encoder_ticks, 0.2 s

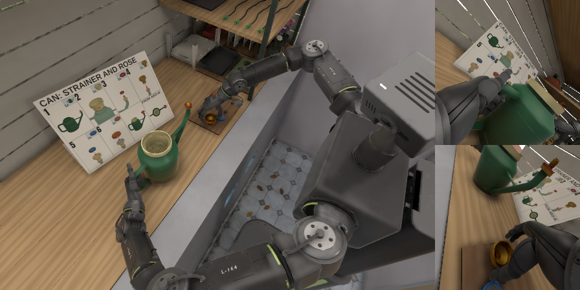R joints 96 51 -117 96 93 -30 -2, 557 -191 52, 0 0 -100, 71 71 0, 66, tips 13 0 104, 20 79 105, 5 79 105, -8 34 55, -18 33 50. L joints 71 52 -109 74 43 45 124, 584 180 99, -4 -100 0, -100 4 0, 0, tips 56 -80 67, 19 -37 51, 4 -38 52, -10 -37 50, -25 -41 55. Torso joints 786. Base. Camera 220 442 834, 24 -54 -81, -85 -51 9
3138,2631,714,3143,3101,1708,2025,66,13,0,104,20,79,105,5,79,105,-8,34,55,-18,33,50,2858,2637,808,2892,2535,2565,3464,0,56,-80,67,19,-37,51,4,-38,52,-10,-37,50,-25,-41,55,786,0,0,2048

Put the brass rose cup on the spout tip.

3131,2628,714,3137,3101,1712,2022,66,13,0,104,20,79,105,5,78,105,-8,33,55,-17,33,50,2861,2637,804,2892,2531,2563,3471,0,54,-81,67,19,-39,48,4,-39,49,-10,-38,47,-25,-41,54,786,0,0,2048
